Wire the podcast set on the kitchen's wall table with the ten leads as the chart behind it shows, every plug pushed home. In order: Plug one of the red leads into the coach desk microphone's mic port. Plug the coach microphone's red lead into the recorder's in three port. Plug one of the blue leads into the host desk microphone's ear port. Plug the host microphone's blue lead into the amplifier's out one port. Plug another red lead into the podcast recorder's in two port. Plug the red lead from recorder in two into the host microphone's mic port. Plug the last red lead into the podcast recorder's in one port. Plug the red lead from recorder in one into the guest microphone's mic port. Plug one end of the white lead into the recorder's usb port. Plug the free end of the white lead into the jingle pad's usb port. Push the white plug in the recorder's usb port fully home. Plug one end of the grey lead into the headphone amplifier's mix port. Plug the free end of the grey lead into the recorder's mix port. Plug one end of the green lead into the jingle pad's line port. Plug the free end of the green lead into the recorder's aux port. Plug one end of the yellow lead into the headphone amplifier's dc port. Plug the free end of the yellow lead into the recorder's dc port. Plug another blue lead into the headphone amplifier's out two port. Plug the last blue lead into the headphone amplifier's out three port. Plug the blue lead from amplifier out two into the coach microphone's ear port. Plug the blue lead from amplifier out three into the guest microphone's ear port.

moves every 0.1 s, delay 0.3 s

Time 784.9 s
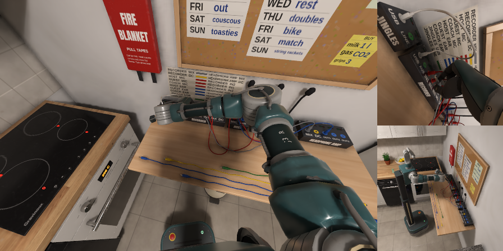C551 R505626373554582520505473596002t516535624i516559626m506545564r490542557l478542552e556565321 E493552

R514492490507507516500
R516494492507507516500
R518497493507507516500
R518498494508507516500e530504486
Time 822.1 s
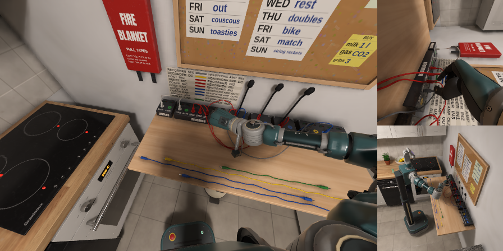C551 R532622357505563577404481522006t514532624i516562625m507544574r490540566l479539560e616561275 E493552

R499499498
R499499499
hold
B501501496
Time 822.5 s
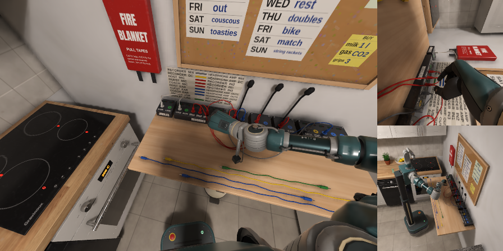C551 R531620352505564577404481522006t514532624i516562625m507544574r490540566l479539560e617560274 E493552

B503504484
B506509466
B508513449
B510516436
B512517430
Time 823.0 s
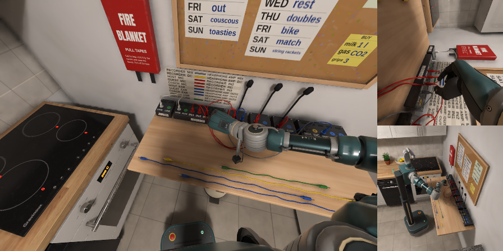C551 R531620352505564577404481522006t514532624i516562625m507544574r490540566l479539560e617560274 E493552

B513518429
B512516435
B509514444
B506510459
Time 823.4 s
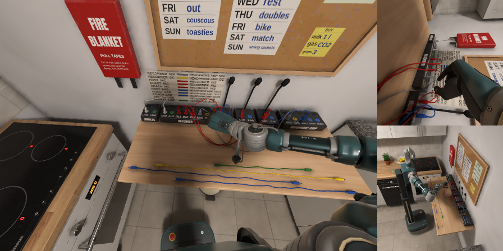C551 R531620353505563577404481522006t514532624i516562625m507544574r490540566l479539560e617560272 E493552

B503506477
hold
hold
hold
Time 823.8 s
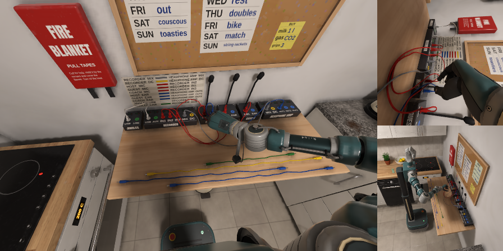C551 R531620352505564577404481522006t514532624i516562625m507544574r490540566l479539560e618560273 E493552

hold
hold
R498500497499502501500
R498501495497504503500
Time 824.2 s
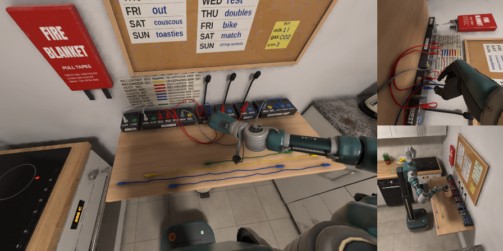C551 R531620353505564577404481522006t514532624i516562625m507544574r490540566l479539560e617560273 E493552

R497503491493507505500
R497504488491510507500
R496505486490512508500
R496505486489513509500
